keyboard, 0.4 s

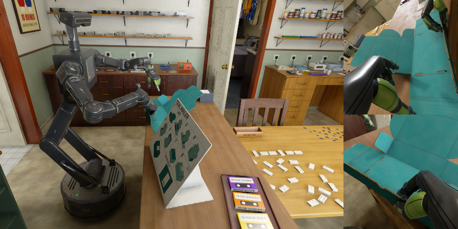R -145 615 1276, -34 85 40, 86 10 50, 0, tips 16 39 124, 20 52 125, 5 51 125, -12 47 121, -28 50 109. L -120 539 1524, 8 100 -6, -69 10 71, 72, tips 15 12 123, 15 -105 124, 6 -43 74, -10 -40 66, -22 -39 60. Base. Camera 1538, 1 44 90, 100 -3 0

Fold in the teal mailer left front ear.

L> a78 f5 w6 e8 x1
